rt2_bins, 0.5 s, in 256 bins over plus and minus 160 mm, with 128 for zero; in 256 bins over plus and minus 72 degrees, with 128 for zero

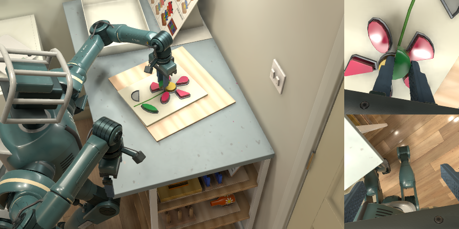R 312 -164 1113, 0 0 -100, 0 -100 0, 110. L 379 401 928, 1 1 -100, -73 68 0, 22. Base. Camera 564 -924 2321, -7 64 -77, 99 11 0

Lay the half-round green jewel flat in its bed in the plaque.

0 128 128 128 128 128 128 0 60 99 123 128 128 203 255 128 128 128
